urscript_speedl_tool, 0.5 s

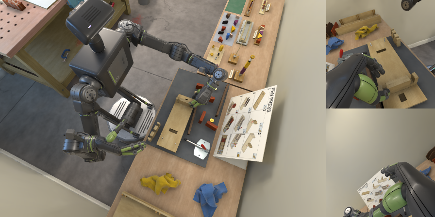R -122 607 169, 77 9 63, 63 -5 -77, 96, tips 15 -12 123, 21 106 124, 4 106 125, -13 107 122, -28 104 102. L 160 915 452, -40 91 13, 38 4 92, 35, tips 15 -22 124, 23 -72 125, 6 -72 125, -10 -40 63, -22 -39 57. Base. Camera 1030, -2 92 40, 100 2 0

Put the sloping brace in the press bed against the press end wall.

speedl(in_tool([0.001, -0.001, 0.001, 0.00, 0.00, 0.00]), a=5) # right
rq_move(0) # right
set_thumb([0.000, 0.000, 0.000]) # right
set_index([0.000, 0.000, 0.000]) # right
set_middle([0.000, 0.000, 0.000]) # right
set_ring([0.000, 0.000, 0.000]) # right
set_little([0.000, 0.000, 0.000]) # right
speedl(in_tool([0.012, 0.057, -0.037, 0.29, -0.13, -0.74]), a=5) # left
rq_move(162) # left
set_thumb([0.000, 0.000, 0.000]) # left
set_index([0.000, 0.000, 0.000]) # left
set_middle([0.000, 0.000, 0.000]) # left
set_ring([0.000, 0.000, 0.002]) # left
set_little([0.000, 0.000, 0.005]) # left
set_base([0.000, 0.000, 0.000])
